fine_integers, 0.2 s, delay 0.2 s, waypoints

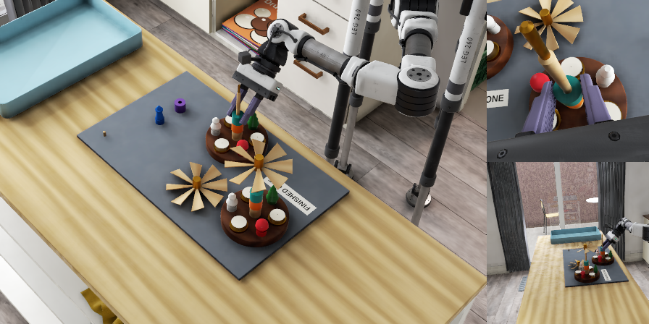R 623 -320 107, 67 -24 -70, -34 -94 1, 29. Base. Camera 1879 129 1400, -64 -22 -74, -36 93 3
62279,-32047,10688,27372,-4695,11419,2947,0,0,0

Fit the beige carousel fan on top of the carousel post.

62292,-32053,11005,27466,-4761,11413,3873,-25,-57,-1
